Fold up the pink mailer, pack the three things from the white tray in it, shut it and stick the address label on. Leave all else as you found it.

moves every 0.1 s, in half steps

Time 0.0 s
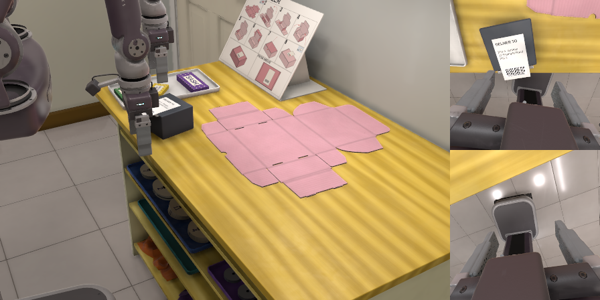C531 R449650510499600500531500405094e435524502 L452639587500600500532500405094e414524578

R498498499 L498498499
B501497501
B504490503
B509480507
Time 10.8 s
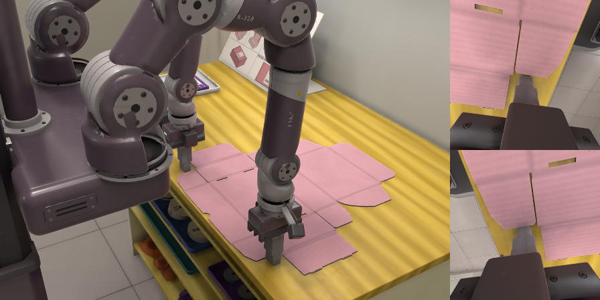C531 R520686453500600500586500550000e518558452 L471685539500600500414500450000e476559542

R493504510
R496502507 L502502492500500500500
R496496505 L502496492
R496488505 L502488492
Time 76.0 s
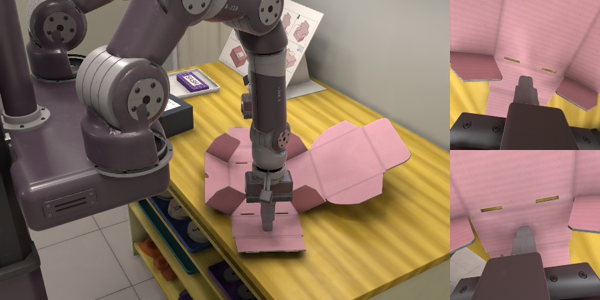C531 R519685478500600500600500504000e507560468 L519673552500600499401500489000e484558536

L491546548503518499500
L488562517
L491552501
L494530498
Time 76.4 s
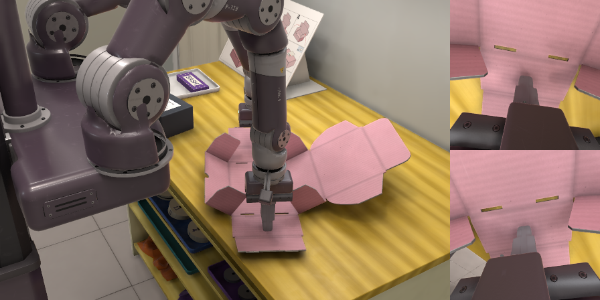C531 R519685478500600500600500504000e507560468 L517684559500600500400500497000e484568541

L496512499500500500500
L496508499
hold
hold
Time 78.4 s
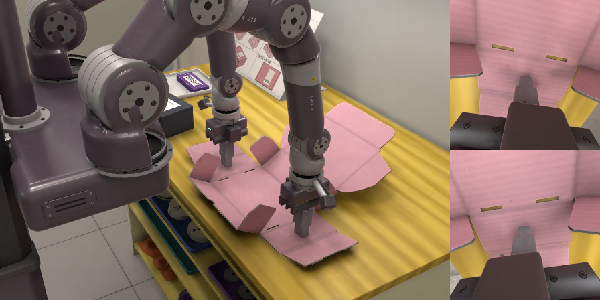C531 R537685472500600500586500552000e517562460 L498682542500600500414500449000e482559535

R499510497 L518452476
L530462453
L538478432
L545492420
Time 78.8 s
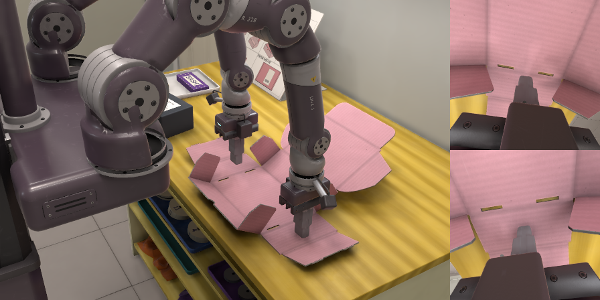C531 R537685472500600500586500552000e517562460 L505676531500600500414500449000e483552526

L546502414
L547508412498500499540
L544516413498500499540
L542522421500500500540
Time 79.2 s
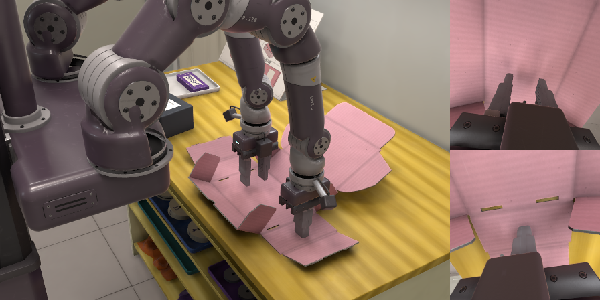C531 R537685472500600500586500552000e517562460 L515678512500600501414500449050e488556512

L528536444500500500531
L514546469
L504540489
L499528497
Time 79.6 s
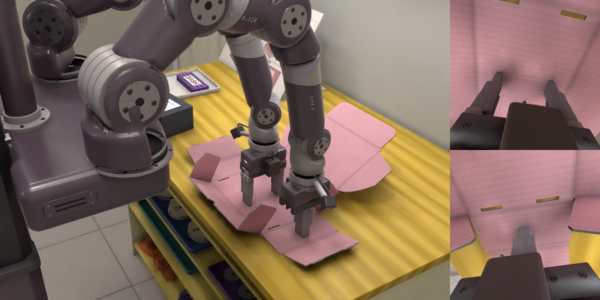C531 R537685472500600500586500552000e517562460 L518685507500600501414500449070e490564506

L496524499498500499500
hold
hold
R493484496
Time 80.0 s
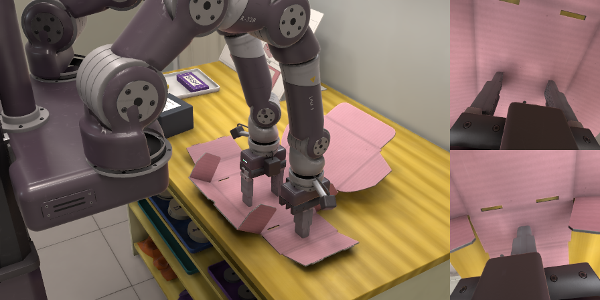C531 R537685472501600500586499552000e517562460 L518685507500600500414500449070e490564506

R485458489
R466448476 L496524499
R439456462
R423466452
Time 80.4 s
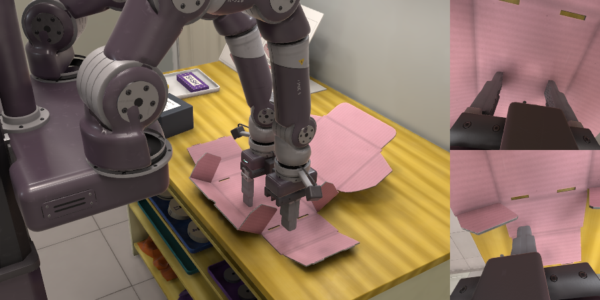C531 R527675466501600500586499552000e513551457 L519685506500600500414500449070e490564506

R413474449e457462478
R408480454e441474475
R406488466
R417494505
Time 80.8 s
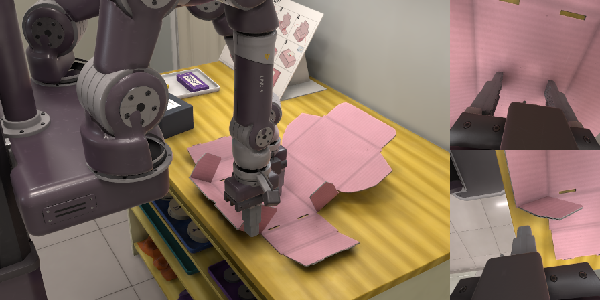C531 R507671458501600500586499551000e502545453 L519685506500600500414500449070e490564506

R440498544
R477500545
R514494530
R531484520
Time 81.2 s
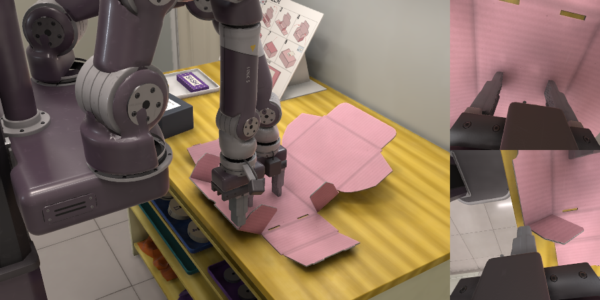C531 R504670466500600500586500551000e498544460 L519685506500600500414500449070e490564506

R537478522
R542480526
R546486527
R548494528
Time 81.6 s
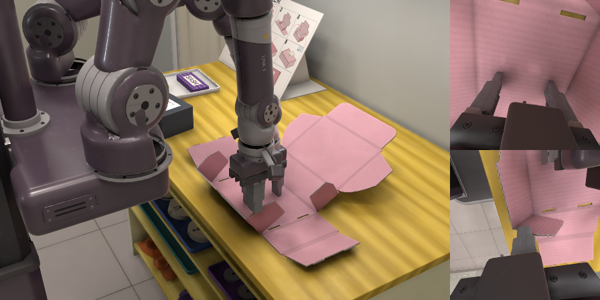C531 R513667471500600500586500551000e499542459 L519685506500600500414500449070e490564506

R548502528
R544510527
R537516522
R526516517
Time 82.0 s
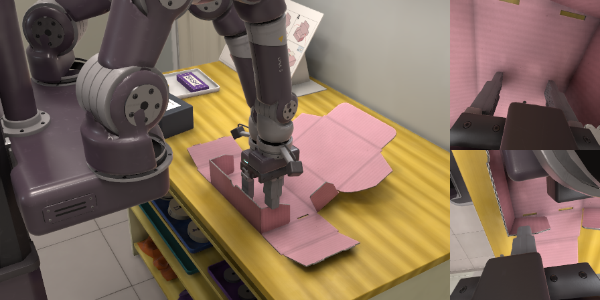C531 R521668476500600500586500552000e504545461 L519685506500600500414500449070e490564506

R517506512
R528476517501502498500
R551448531504504495500
R569458539507502492500
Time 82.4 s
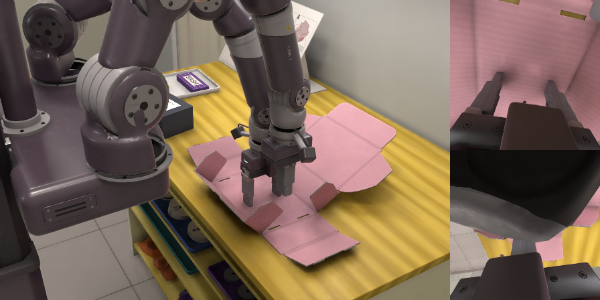C531 R530662481502600501587497550000e504543461 L519685506500600500414500449070e490564506

R583484550508500488500
R592496555508500488500
R594498555511500487500
R594502555511500485500
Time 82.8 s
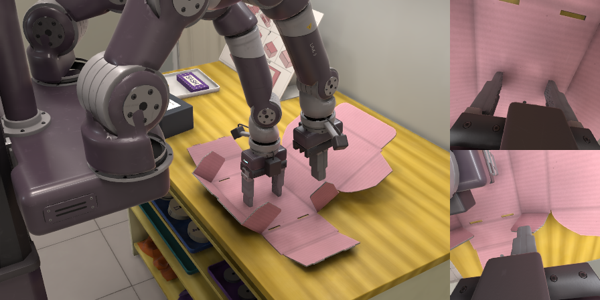C531 R547661491510599507586488550000e510547463 L519685506500600500414500449070e490564506

R585508550511500485500
R558532535515500480500
R527552515518500476500
R490532493516500478500
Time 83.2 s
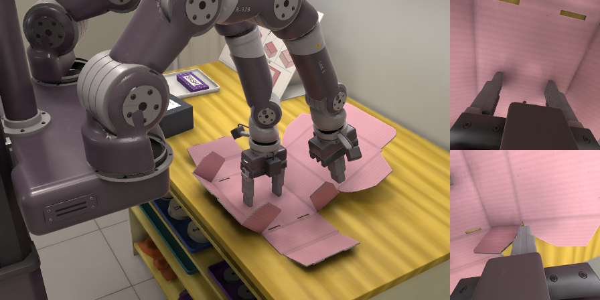C531 R560668498525595518583469547000e514556464 L519685506500600500414500449070e490564506

R463496478512500483500
R454482475512500487500
R455488475512500487500
R455496475511500487500
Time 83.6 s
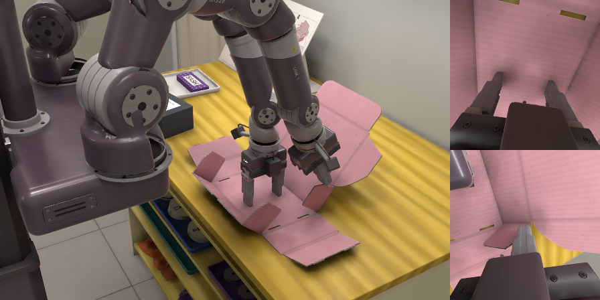C531 R551665493536589528578455543000e505553458 L519685506500600500414500449070e490564506

R455502475510500488500
R461508477509500490500
R465512478507500492500
R468514481506500494500
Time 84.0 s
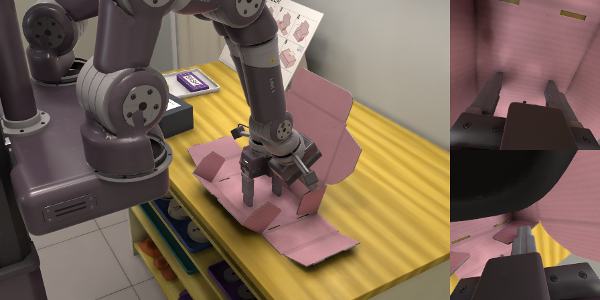C531 R543666488544583534574445540000e499552455 L519685506500600500414500449070e490564506

R473516485506498496500
R484514491
R490514493500500500500
hold
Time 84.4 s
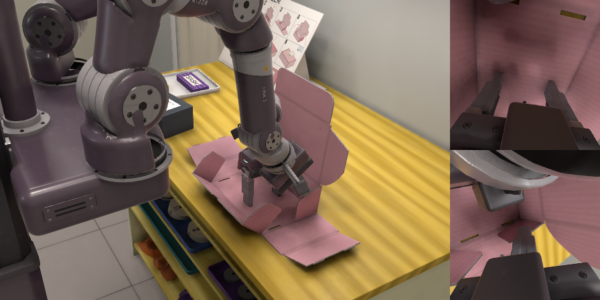C531 R539667486546581536572442539000e498554454 L519685506500600500414500449070e490564506

hold
hold
L492498504
L489472509
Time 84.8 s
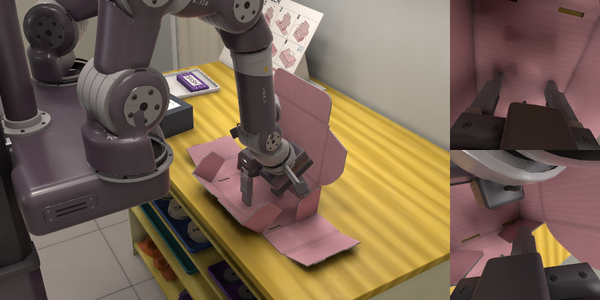C531 R540668486545582536572443539000e498554454 L518684507500600500414500449070e490564506

L489434513
L482410515
L464418520
L445432527
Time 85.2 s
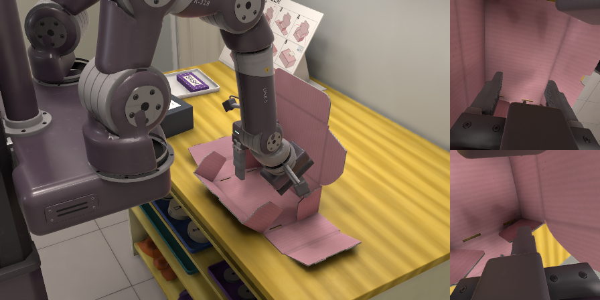C531 R540668486545582536572443539000e498554454 L512667511501600500414500449070e484548508

L431446532
L425456539
L429474553
L438492564499502502500
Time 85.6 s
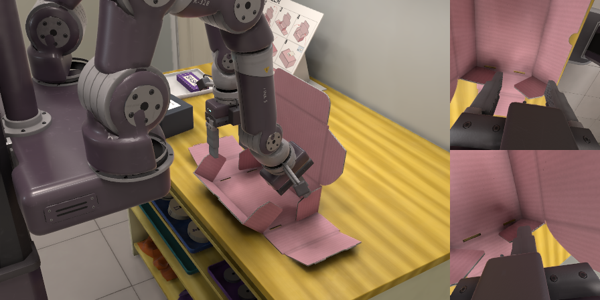C531 R540668486545582536572443539000e498554454 L497659521501600500414500449070e476536515

L456510553
L473522531
L487516515502500501500
hold
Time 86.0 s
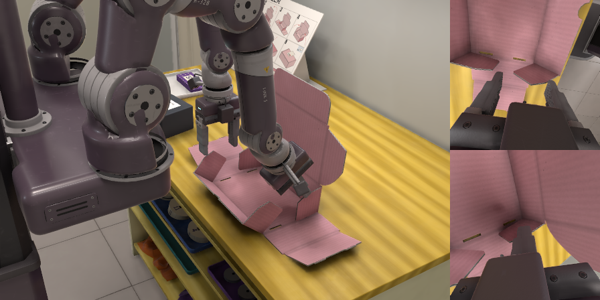C531 R540668487545582536572443539000e498554454 L493662527500600500413500450070e475538522

L496500499
hold
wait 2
L500500500
hold
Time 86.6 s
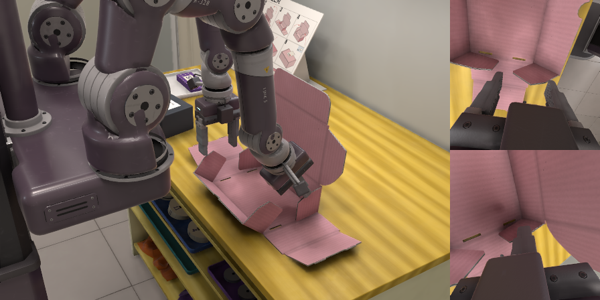C531 R540668487545582536572443539000e498554454 L492663527500600500413500450070e475538522

hold
L502504501
R498504499 L504512501
L502516501
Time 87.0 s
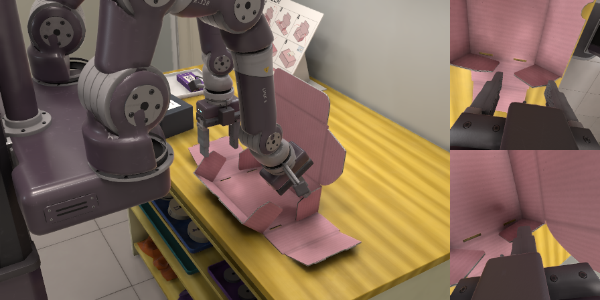C531 R540668487545582536572443539000e498554454 L493664527500600500413500450070e476539522

L500516500
L504510501
L511504506
L519504512
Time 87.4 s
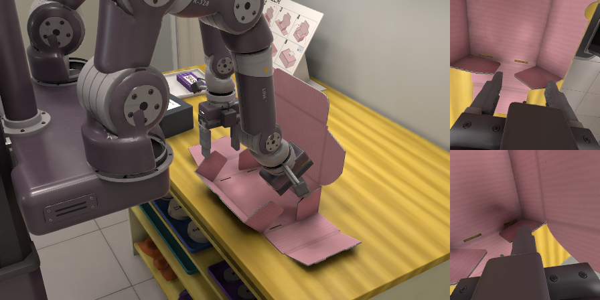C531 R539668486545582536572443539000e498554454 L495665528499600500413499450071e477541522

L526504517
L532506519
L532508519
L528510517
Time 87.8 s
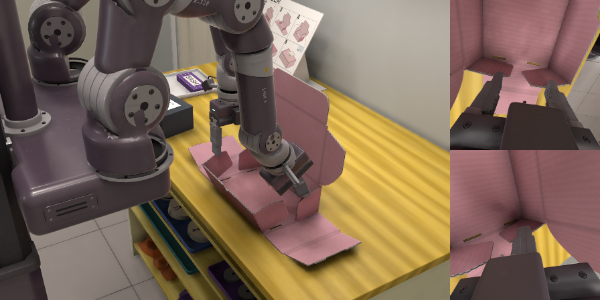C531 R540668486545582536572443539000e498554454 L500666531499600499413499450070e478543524

L529512515
L520514511
L511514506
L506512494
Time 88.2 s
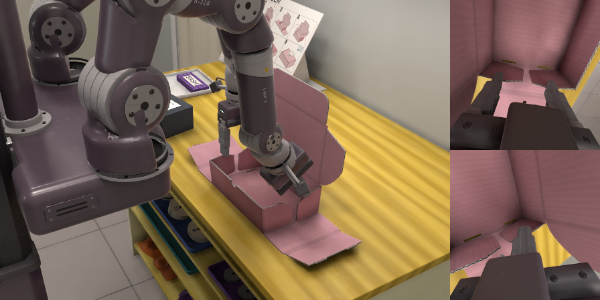C531 R540668487545582536572443539000e498554454 L505668533499600500413499450070e480546526

L507510485
L504508487
L500508494
hold
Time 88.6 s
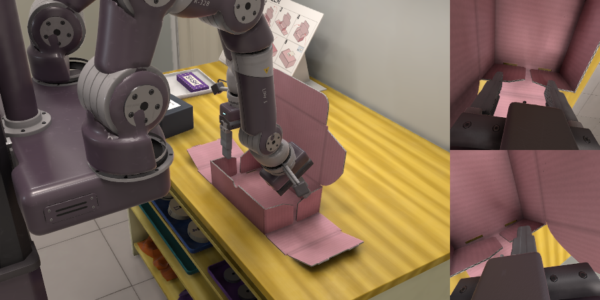C531 R540668487545582536572443539000e498554454 L506668532500600500413500450070e481547524

hold
R501478498508518507500
R504456493521536513500
R517458472530550518500
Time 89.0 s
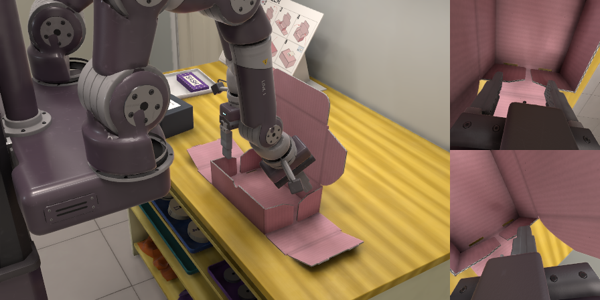C531 R541662485546581536581445519000e497550453 L506668532500600500413500450070e481547524

R528474446535562522500
R536492426537566522500
R540506414537566522500
R537514409537568522500
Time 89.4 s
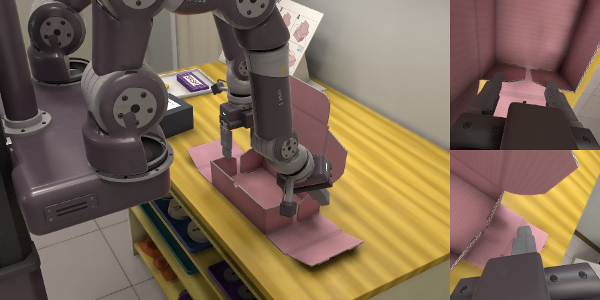C531 R547661471550579535586459470000e502549443 L506668532500600500413500450070e481547524

R537522411537568522500
R535538417540562525500
R534554425543556529500
R527558441540546527500
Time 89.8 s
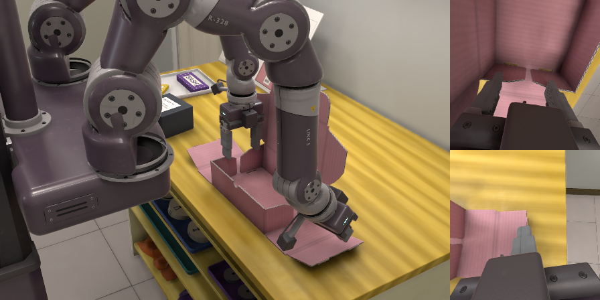C531 R556671451550579537562497422000e513556430 L507668532500600500413501450070e481546524

R517550459529534522500
R507528479515520511500
R500508494505506504500
hold
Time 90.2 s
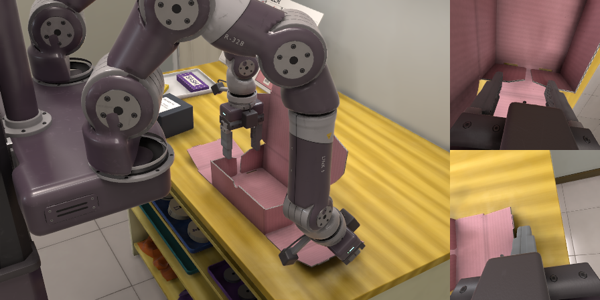C531 R558677447548578539552511415000e518563424 L507668532501600500413501450070e480546524

hold
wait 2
R499496504
hold
hold
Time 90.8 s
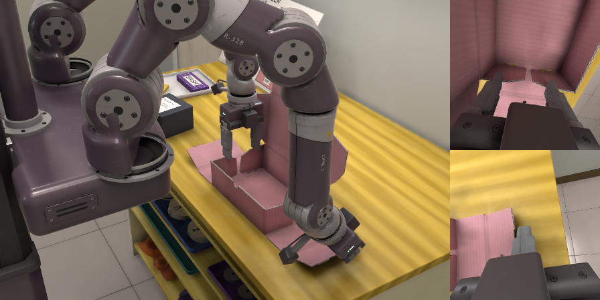C531 R558676447548578539552510415000e518563425 L507668532501600500413501450070e481546524

hold
R494520504504502501500
R491538508507502504500
R490530512507500504500
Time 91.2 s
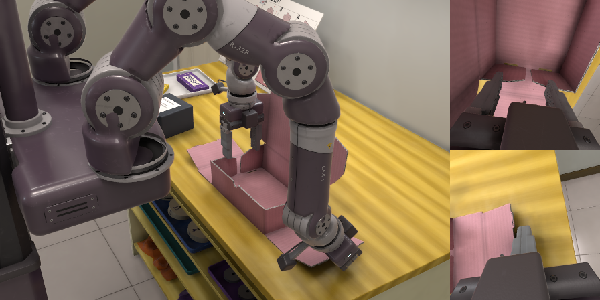C531 R557682449547578542551514415000e520567425 L507668532500600500413501450070e481546524

R489512513509500505500
R491490514518500510500
R492472512526500517500
R487460515526504517500
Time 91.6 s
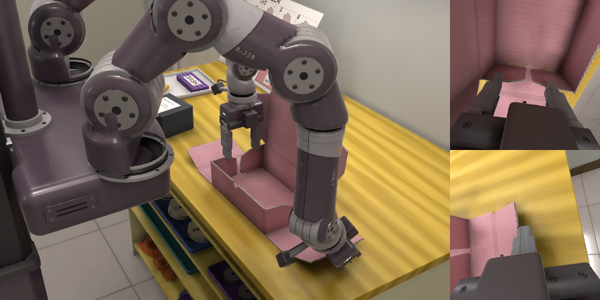C531 R555679451540575552549531418000e522567422 L507668532500600500413501450070e481546524

R483452522522508516516
R481450527520510515500
R482456530521508513535
R479470533527506513500
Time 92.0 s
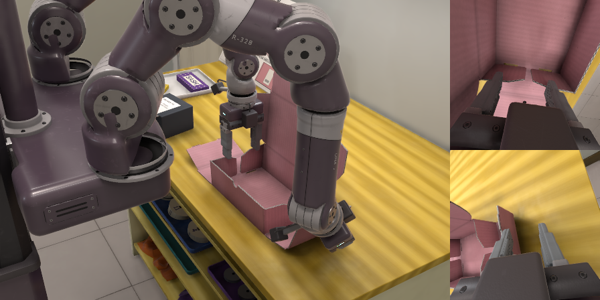C531 R552669457536570562539549422044e522560421 L507668532500600500413501450070e480546524

R478484535533502515524
R478502537540494519500
R476518541546488521505
R473526540543488522500
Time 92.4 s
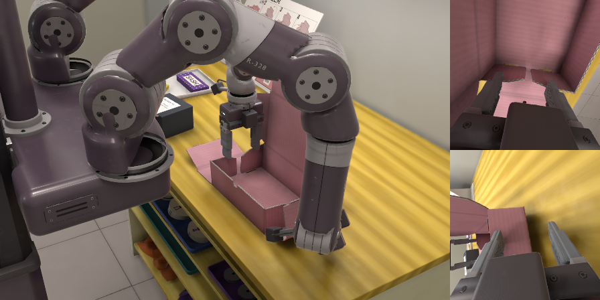C531 R547671465524552582532576443073e526569418 L507668532500600500413501450070e480546524

R471526539536492520493
R476516536520496511500
R481506534502498501493
R485488533485500489500
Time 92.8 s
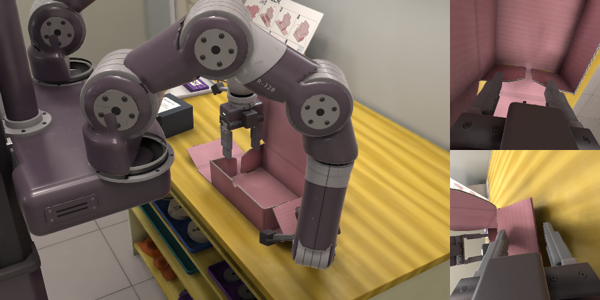C531 R543673472519544588529583452058e528580420 L507668532500600500413501450070e480546524

R485472533472500483495 L496508501499500502495
R482468536469500480500 L496510501
R480472538469500480500 L496512499500500500495
R480478538467500479500 L496514499
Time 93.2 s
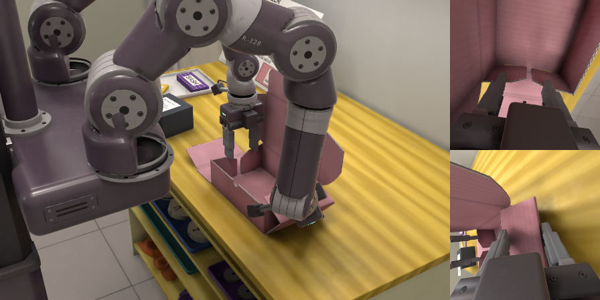C531 R540668479526559577538567436054e523565434 L507668532500600501414501450060e481547524

R482486538466500481500 L496514499
R484494537468500481500
R486498531469498480500
R489504522469498480500
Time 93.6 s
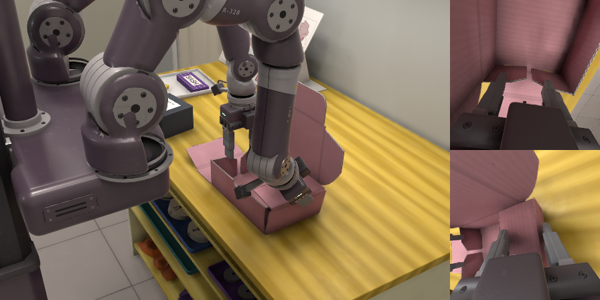C531 R536666486537572558548539421054e513556450 L507668532501600501414501450060e481547524

R493510515468500481500
R495516509468502481500
R498520508466500481500
R499526504468500481500
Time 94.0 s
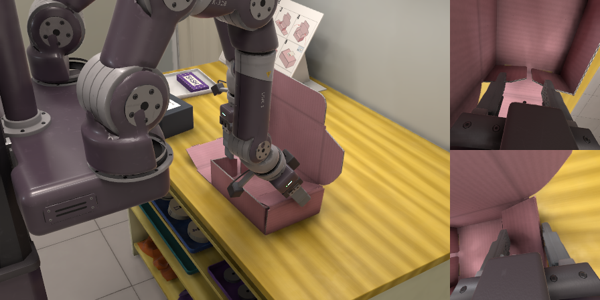C531 R535670488548578540552511415054e504555461 L507668532501600501414501450060e481547524

R503530499474500483503
R505532491484500491500
R508532488493502496493
R507534483498502499500
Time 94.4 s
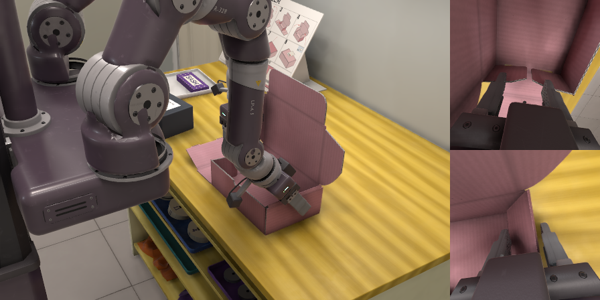C531 R536677487553579532552500414050e502561466 L507668532501600501413501450060e481547524

R509526486500500500493
R505512491
R504502495500500500493
hold
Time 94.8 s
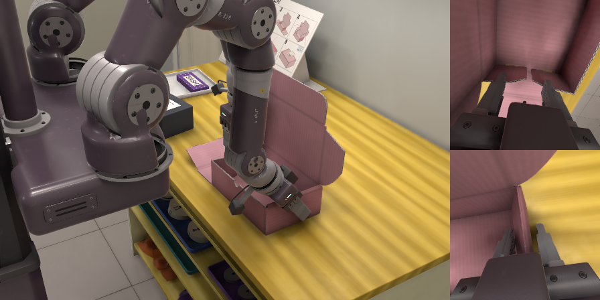C531 R537679485553579532552500415037e504564465 L507668532501600501413501450060e481547524

R503500497500500500493
L494514500
R501500496500500500493
hold
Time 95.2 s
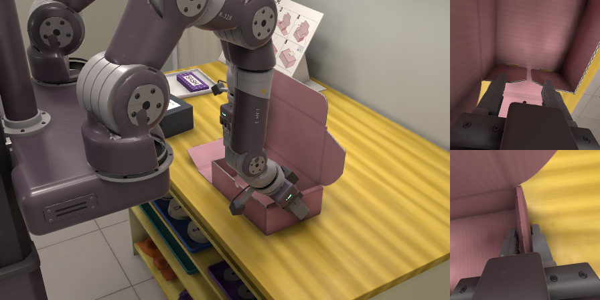C531 R537679485552579532552500415024e505564465 L507668532501600501413501450059e481547524

R501498498499502497493
hold
R500498500500500500493
hold
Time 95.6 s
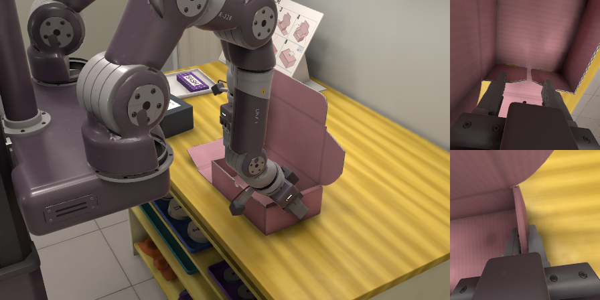C531 R537679484553579532551500414014e505564465 L507668532501600501413501450060e481547524

R499500502500500500495
hold
R499498502498500499495
hold
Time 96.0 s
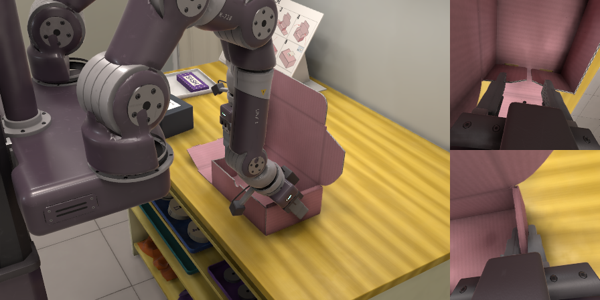C531 R538679484553579531551500414013e505564465 L507669532501600501413501450060e481547524

hold
hold
hold
R501498503496498492508
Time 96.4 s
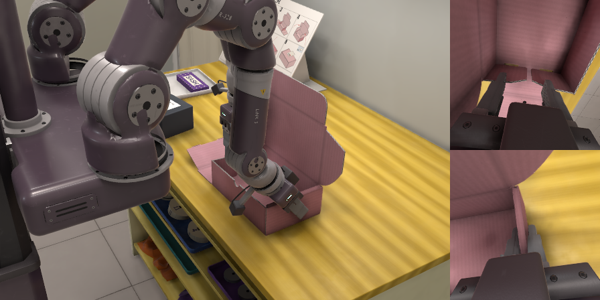C531 R538679484553579531551499414012e504564465 L507669532501600501413501450060e481547524

R503498503492498487500
R503506503494500487500
R503516505496500492508
R501526503
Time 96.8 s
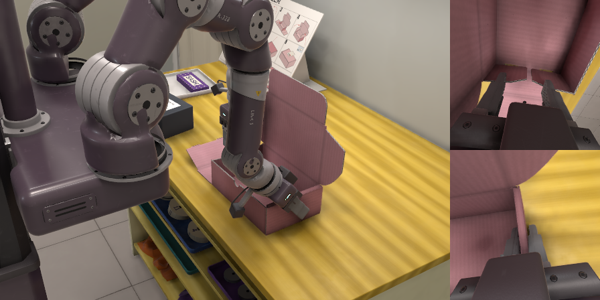C531 R538679485557577529552494415015e503566466 L507668532501600501414502450060e481547524

R500532500499502497508
R502534501
R502530501500500494510
R504530501501500492508
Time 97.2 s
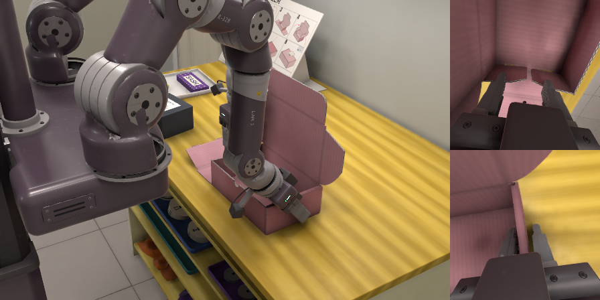C531 R538681484555579527552494415026e504566467 L507669532501600501414502450060e481547524

R504530501
hold
R506526502506500489500e494538500
R505504504511500493500e493518489 Le501510503
